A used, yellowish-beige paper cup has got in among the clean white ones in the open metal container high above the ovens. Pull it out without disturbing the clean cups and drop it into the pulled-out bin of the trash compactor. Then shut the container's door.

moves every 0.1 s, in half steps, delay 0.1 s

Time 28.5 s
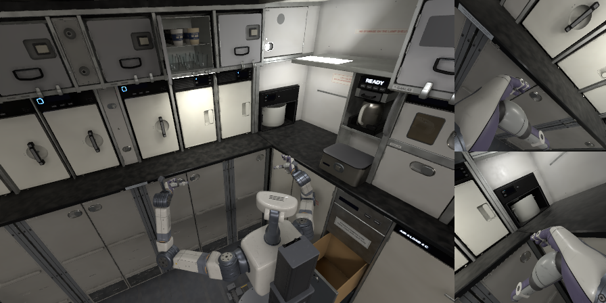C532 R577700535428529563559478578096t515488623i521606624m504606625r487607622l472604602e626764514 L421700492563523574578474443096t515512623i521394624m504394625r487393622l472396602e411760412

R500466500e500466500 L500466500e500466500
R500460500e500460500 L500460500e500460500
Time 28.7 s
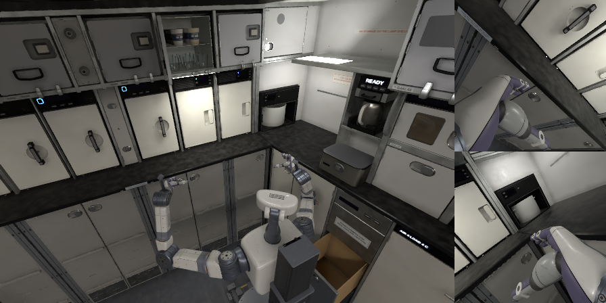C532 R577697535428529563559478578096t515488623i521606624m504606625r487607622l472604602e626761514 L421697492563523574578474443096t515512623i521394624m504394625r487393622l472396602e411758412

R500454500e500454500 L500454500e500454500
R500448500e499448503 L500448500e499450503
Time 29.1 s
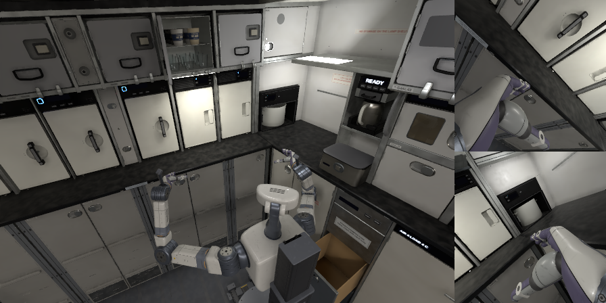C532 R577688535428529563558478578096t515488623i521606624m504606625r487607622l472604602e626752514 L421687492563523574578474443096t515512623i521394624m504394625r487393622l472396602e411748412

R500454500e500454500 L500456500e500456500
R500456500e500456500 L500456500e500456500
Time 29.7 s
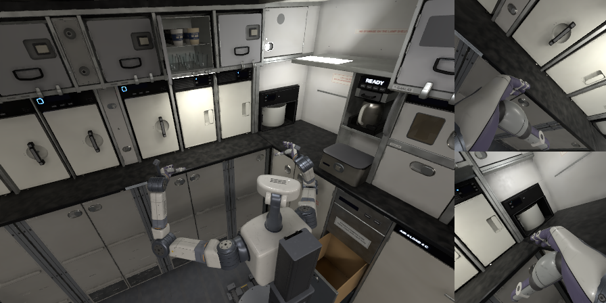C532 R577674535428529563559478578096t515488623i521606624m504606625r487607622l472604602e626738514 L421674492563523574578474443096t515512623i521394624m504394625r487393622l472396602e411735413

R500460500e500460500 L500460500e500460500
R500460500e500460500 L500460500e500460500
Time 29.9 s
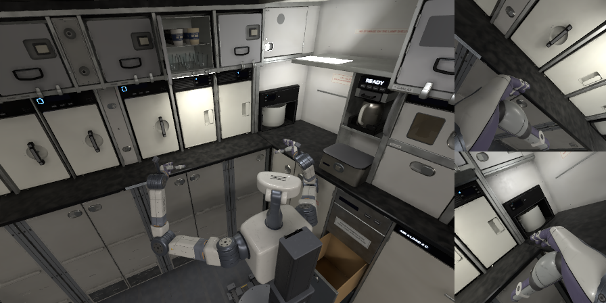C532 R577670535428529563559478578096t515488623i521606624m504606625r487607622l472604602e626734514 L421669492563523574578474443096t515512623i521394624m504394625r487393622l472396602e411730413

R500460500e500460500 L500458500e500458500
R500458500e500458500 L500458500e500458500
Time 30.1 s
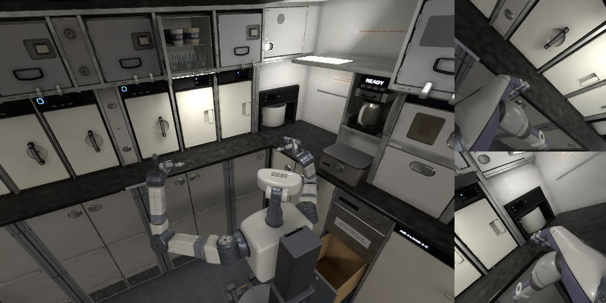C532 R577666535428529563558478578096t515488623i521606624m504606625r487607622l472604602e626730514 L421665492563523574578474443096t515512623i521394624m504394625r487393622l472396602e411726413

R500460500e500460500 L500460500e500460500
R502460499e502462499 L501462502e499462498
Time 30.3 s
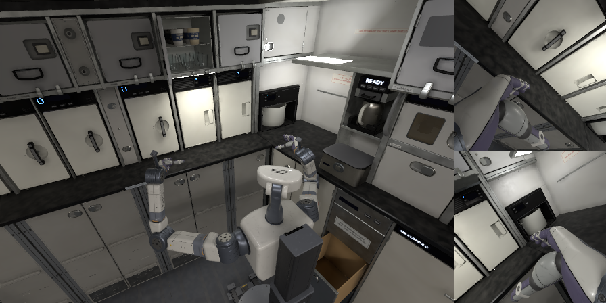C532 R577662535427529563558478578096t515488623i521606624m504606625r487607622l472604602e626726514 L421661492563523574578474443096t515512623i521394624m504394625r487393622l472396602e411722413

R503464501e501462497 L503462501e501462497
R503456501e502456499 L503456501e499456498
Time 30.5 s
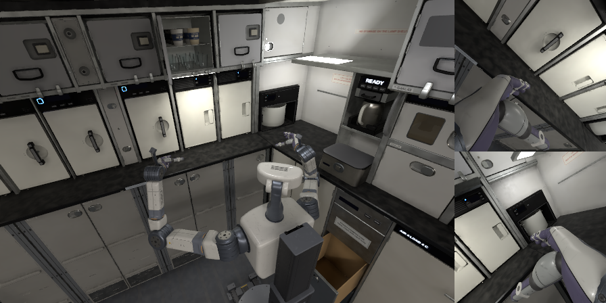C532 R577657534427529563558478578096t515488623i521606624m504606625r487607622l472604602e626721514 L421657492563523574578474443096t515512623i521394624m504394625r487393622l472396602e411718412

R503456501e500456500 L503454501e500456500
R501456502e500456500 L501456502e500456500
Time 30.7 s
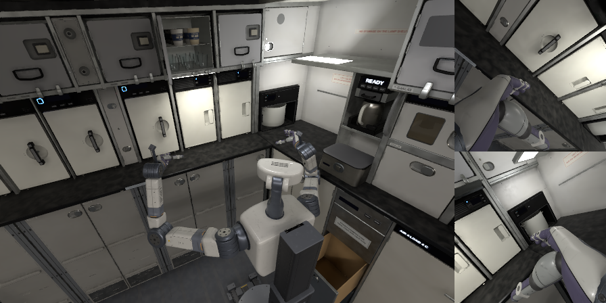C532 R577653534428529563558478578096t515488623i521606624m504606625r487607622l472604602e626717514 L421653492563523574578474443096t515512623i521394624m504394625r487393622l472396602e411714412

R501456502e500456500 L501454502e500454500
R498456501e500456500 L500456500e500456500
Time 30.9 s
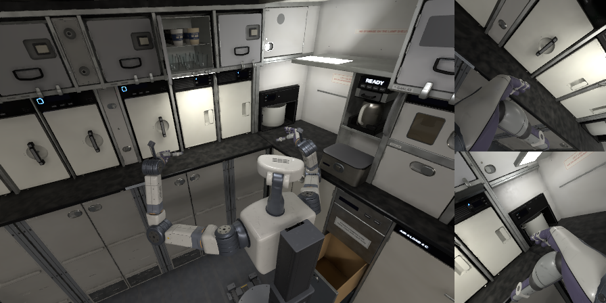C532 R577648534428529563559478578096t515488623i521606624m504606625r487607622l472604602e626712514 L421648492563523574578474443096t515512623i521394624m504394625r487393622l472396602e411709412

R499458498e500458500 L499458498e500458500
R500458500e500458500 L499458498e500458500
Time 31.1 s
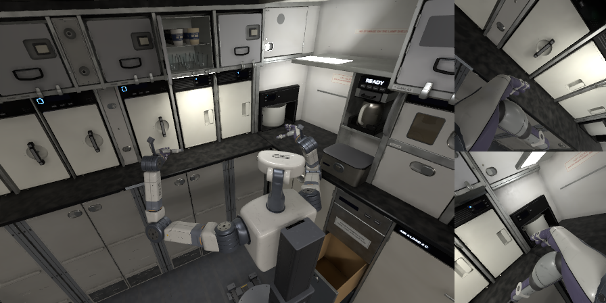C532 R577644535428529563559478578096t515488623i521606624m504606625r487607622l472604602e626708514 L421644492563523574578474443096t515512623i521394624m504394625r487393622l472396602e411705412

R500458500e500460500 L500458500e500460500
R501456502e500456500 L500456500e500456500
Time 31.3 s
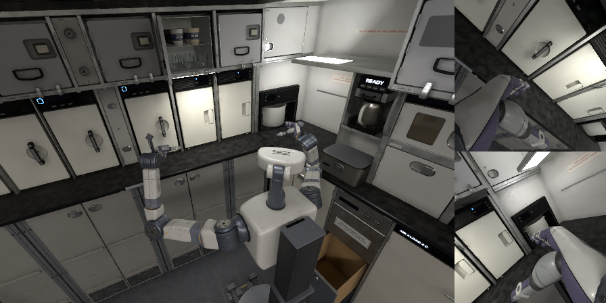C532 R577641534428529563559478578096t515488623i521606624m504606625r487607622l472604602e626704514 L421640492563523574578474443096t515512623i521394624m504394625r487393622l472396602e411700412

R500458500e500458500 L500458500e500458500
R500460500e500460500 L500460500e500460500
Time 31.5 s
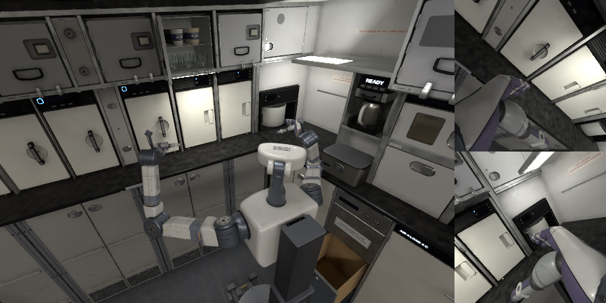C532 R577635535428529563559478578096t515488623i521606624m504606625r487607622l472604602e626699514 L421635492563523574578474443096t515512623i521394624m504394625r487393622l472396602e411696412

R500458500e498458501 L500458500e500458500
R500458500e500458500 L500458500e500458500
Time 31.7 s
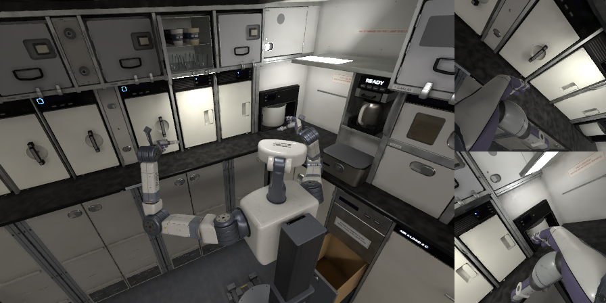C532 R577631535428529563559478578096t515488623i521606624m504606625r487607622l472604602e626695514 L421631492563523574578474443096t515512623i521394624m504394625r487393622l472396602e411692412

R500458500e500458500 L500458500e500458500
R500460500e500458500 L500460500e500460500
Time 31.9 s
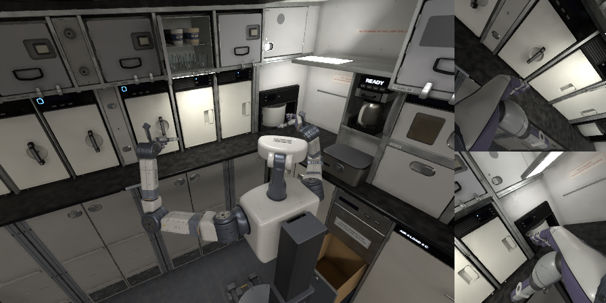C532 R577627535428529563559478578096t515488623i521606624m504606625r487607622l472604602e626691514 L421626492563523574578474443096t515512623i521394624m504394625r487393622l472396602e411687412

R500462500e500462500 L500462500e500462500
R500462500e500462500 L500462500e500462500
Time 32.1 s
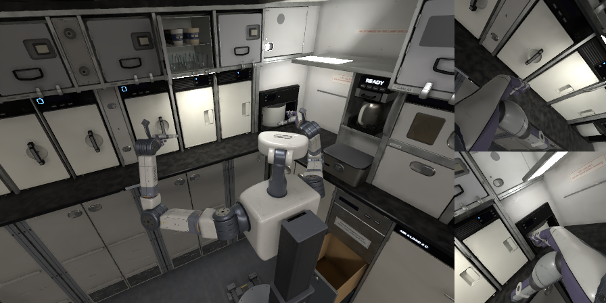C532 R577623535428529563559478578096t515488623i521606624m504606625r487607622l472604602e626687514 L421622492563523574578474443096t515512623i521394624m504394625r487393622l472396602e411683412

R500462500e500462500 L500462500e500462500
R500464500e500464500 L500464500e500464500
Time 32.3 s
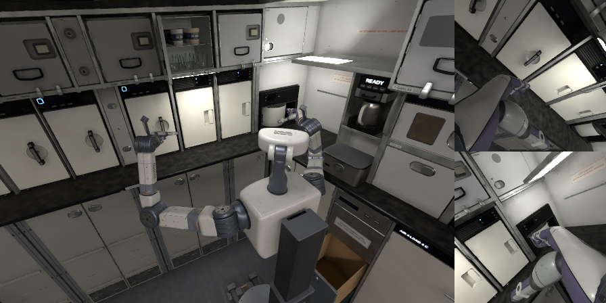C532 R577619535428529563559478578096t515488623i521606624m504606625r487607622l472604602e626683514 L421618492563523574578474443096t515512623i521394624m504394625r487393622l472396602e411679412

R500464500e500464500 L500464500e500464500
R500462500e500464500 L500462500e500462500
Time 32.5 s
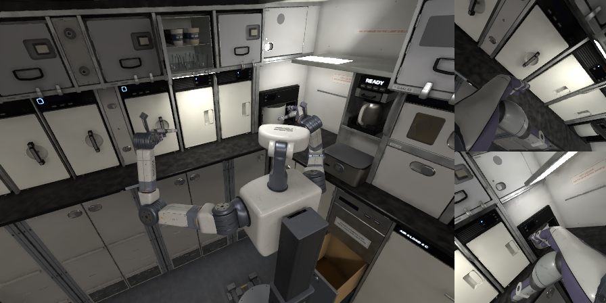C532 R577615535428529563558478578096t515488623i521606624m504606625r487607622l472604602e626679514 L421615492563523574578474443096t515512623i521394624m504394625r487393622l472396602e411676412

R500462500e500462500 L500462500e500460500
R500464500e500464500 L500464500e500464500
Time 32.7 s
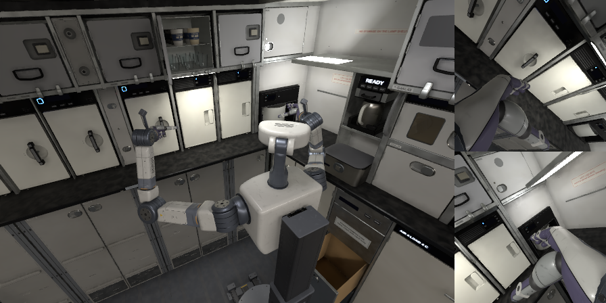C532 R577611535428529563559478578096t515488623i521606624m504606625r487607622l472604602e626675514 L421611492563523574578474443096t515512623i521394624m504394625r487393622l472396602e411672412

R500464500e500464500 L500464500e500464500
R500468500e501468497 L500468500e501466497
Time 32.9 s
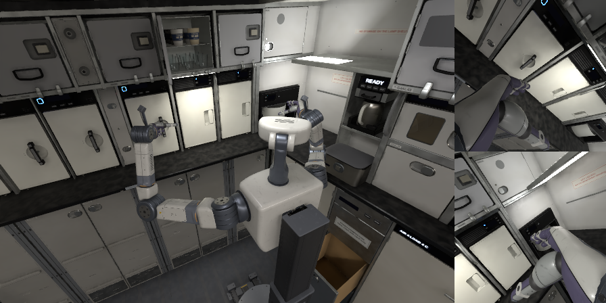C532 R577608535428529563559478578096t515488623i521606624m504606625r487607622l472604602e626672514 L421607492563523574578474443096t515512623i521394624m504394625r487393622l472396602e411668412

R500474500e501474495 L500474500e501472495
R500482500e502482496 L500482500e502480496
